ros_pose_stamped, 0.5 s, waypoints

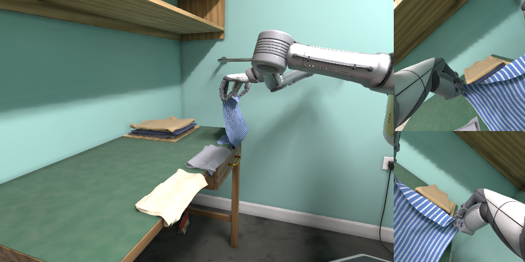R 780 -230 1006, 43 7 -90, 89 15 43, 0, tips 17 40 133, 25 51 135, 5 52 136, -12 52 132. L 750 -12 1022, 43 5 -90, -89 -10 -44, 0, tips 18 -45 135, 26 -56 136, 7 -51 135, -11 -51 131. Base. Camera 265 1093 1171, 48 -84 -25, -87 -50 -1
right_pose: {position: {x: 0.7801, y: -0.2304, z: 1.0060}, orientation: {x: 0.628, y: 0.745, z: 0.171, w: 0.144}}
right_gripper: {position: 0.0000}
right_thumb: {thumb_x: 0.0169, thumb_y: 0.0400, thumb_z: 0.1334}
right_index: {index_x: 0.0247, index_y: 0.0509, index_z: 0.1346}
right_middle: {middle_x: 0.0054, middle_y: 0.0521, middle_z: 0.1358}
right_ring: {ring_x: -0.0116, ring_y: 0.0516, ring_z: 0.1317}
left_pose: {position: {x: 0.7495, y: -0.0120, z: 1.0223}, orientation: {x: -0.725, y: 0.651, z: -0.150, w: 0.166}}
left_gripper: {position: 0.0000}
left_thumb: {thumb_x: 0.0176, thumb_y: -0.0452, thumb_z: 0.1346}
left_index: {index_x: 0.0263, index_y: -0.0559, index_z: 0.1363}
left_middle: {middle_x: 0.0072, middle_y: -0.0513, middle_z: 0.1353}
left_ring: {ring_x: -0.0112, ring_y: -0.0511, ring_z: 0.1315}
base: {forward: 0.0000, left: 0.0000, turn_left: 0.000}

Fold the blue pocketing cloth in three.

right_pose: {position: {x: 0.8123, y: -0.2258, z: 0.9779}, orientation: {x: 0.624, y: 0.740, z: 0.192, w: 0.161}}
right_thumb: {thumb_x: 0.0218, thumb_y: 0.0806, thumb_z: 0.1115}
right_index: {index_x: 0.0177, index_y: 0.0276, index_z: 0.1215}
right_middle: {middle_x: 0.0050, middle_y: 0.0383, middle_z: 0.1273}
right_ring: {ring_x: -0.0116, ring_y: 0.0525, ring_z: 0.1317}
left_pose: {position: {x: 0.7811, y: -0.0077, z: 0.9936}, orientation: {x: -0.720, y: 0.647, z: -0.170, w: 0.185}}
left_thumb: {thumb_x: 0.0241, thumb_y: -0.0897, thumb_z: 0.1083}
left_index: {index_x: 0.0175, index_y: -0.0277, index_z: 0.1213}
left_middle: {middle_x: 0.0047, middle_y: -0.0381, middle_z: 0.1271}
left_ring: {ring_x: -0.0112, ring_y: -0.0512, ring_z: 0.1316}
base: {forward: 0.0000, left: 0.0001, turn_left: 0.000}
